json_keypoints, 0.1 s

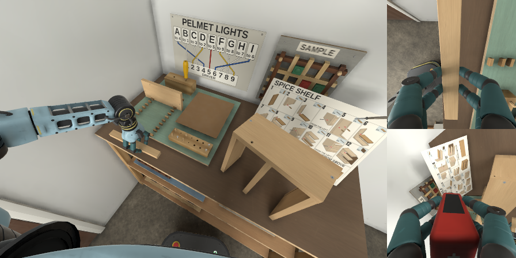R 366 -397 468, 62 1 -78, -60 64 -48, 34, tips 19 -23 130, 19 26 130, -19 24 130, -19 -25 131. L 457 296 75, -1 1 -100, 94 -34 -1, 22, tips 19 18 130, 19 -21 131, -19 -20 131, -19 18 130. Base. Head 8 52. Camera 131 13 656, 61 8 -79, 14 -99 0
{"right": {"points": [291.4, -398.0, 562.1, 382.5, -414.5, 481.2, 350.2, -380.0, 455.6], "thumb": [18.9, -23.5, 130.1], "index": [18.6, 26.5, 130.3], "middle": [-18.6, 24.0, 130.0], "ring": [-18.6, -25.2, 130.7]}, "left": {"points": [458.0, 295.4, 195.1, 477.3, 289.1, 75.0, 437.5, 303.2, 75.3], "thumb": [19.5, 17.6, 129.5], "index": [18.6, -20.8, 130.8], "middle": [-18.6, -20.1, 131.0], "ring": [-18.6, 18.4, 130.1]}, "base": [0.0, 0.0, 0.000], "head": [0.139, 0.906]}

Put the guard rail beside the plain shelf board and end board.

{"right": {"points": [288.6, -399.1, 563.0, 375.4, -410.6, 478.7, 352.2, -385.8, 460.3], "thumb": [18.0, 12.9, 111.8], "index": [21.6, -27.5, 83.4], "middle": [-15.6, -27.9, 85.0], "ring": [-15.6, 29.8, 84.7]}, "left": {"points": [456.1, 294.5, 196.4, 468.7, 291.0, 76.4, 442.9, 300.2, 76.5], "thumb": [19.3, -19.3, 105.5], "index": [18.6, 31.2, 82.8], "middle": [-18.6, 32.3, 82.2], "ring": [-18.6, -31.0, 85.5]}, "base": [-14.5, -17.4, 0.057]}
